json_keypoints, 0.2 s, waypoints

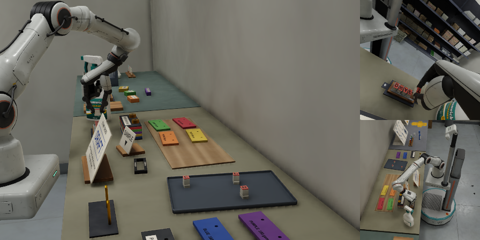R 255 558 100, 0 -1 -100, -100 -8 0, 4, tips 22 50 176, 22 85 177, 9 64 89, -14 61 79, -31 59 72. Base. Camera 519 -1075 464, 4 97 -25, 100 -5 -3
{"arm": {"points": [255.2, 559.0, 219.8, 267.1, 559.0, 99.8, 243.6, 557.1, 99.8], "thumb": [21.9, 49.8, 176.0], "index": [22.3, 85.1, 177.4], "middle": [8.9, 64.1, 89.3], "ring": [-14.1, 60.8, 79.3], "little": [-31.0, 59.3, 72.3]}, "base": [0.0, 0.0, 0.000]}

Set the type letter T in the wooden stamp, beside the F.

{"arm": {"points": [246.0, 570.3, 208.1, 255.9, 571.7, 88.1, 236.1, 568.9, 88.2], "thumb": [22.7, 61.3, 172.7], "index": [24.1, 73.4, 173.6], "middle": [9.1, 63.7, 89.5], "ring": [-14.2, 60.8, 79.4], "little": [-30.3, 59.0, 73.0]}, "base": [0.3, -0.7, 0.000]}
